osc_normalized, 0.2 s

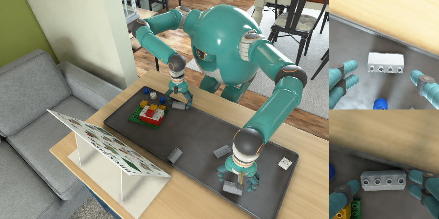R 442 110 31, 1 0 -100, -55 84 0, 71, tips 0 -45 145, 12 43 146, -12 43 147. L 576 546 61, 0 1 -100, 53 -85 -1, 76, tips 0 47 146, 12 -46 147, -12 -45 147. Base. Camera 921 679 775, -39 -57 -72, -77 63 -8

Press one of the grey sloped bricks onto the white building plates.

[0.001, -0.002, -0.006, 0.000, 0.000, 0.000, -0.11, 0.000, 0.012, 0.001, 0.000, -0.011, -0.002, 0.000, -0.015, 0.002, 0.002, 0.001, 0.001, 0.000, 0.000, 0.000, -0.21, 0.000, 0.000, 0.000, 0.000, 0.000, 0.000, 0.000, 0.000, 0.000, 0.000, 0.000, 0.000]
